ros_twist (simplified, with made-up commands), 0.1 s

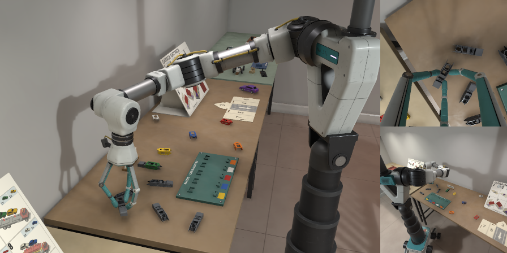R 623 -40 41, 4 1 -100, -99 -11 -4, 26, tips 0 -17 200, 17 12 198, -16 12 199. Base. Camera 640 972 746, -19 -89 -41, -98 19 3

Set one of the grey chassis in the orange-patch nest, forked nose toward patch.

twist: {linear: {x: -0.147, y: -0.110, z: 0.082}, angular: {x: 0.18, y: -0.52, z: -0.75}}
gripper: {position: 0.011}
thumb: {thumb_x: 0.000, thumb_y: 0.000, thumb_z: 0.000}
index: {index_x: 0.000, index_y: 0.000, index_z: 0.000}
middle: {middle_x: 0.000, middle_y: 0.000, middle_z: 0.000}
cmd_vel: {linear: {x: 0.000, y: 0.000}, angular: {z: 0.00}}
